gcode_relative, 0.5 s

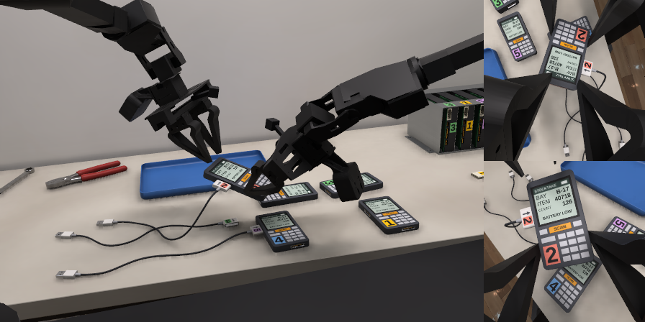R 391 106 90, 49 52 -70, 77 -63 8, 59. L 435 175 137, -18 -36 -92, -80 59 -8, 33. Camera -338 278 427, 91 -18 -37, -22 -97 -7

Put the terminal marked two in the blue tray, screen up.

T1 G91 G1 X-1.1 Y2.1 Z0.1 A-0.1 B0.4 C0.9 S49.2
T2 G91 G1 X0.1 Y1.2 Z-0.6 A0.4 B0.8 C-1.4 S42.0
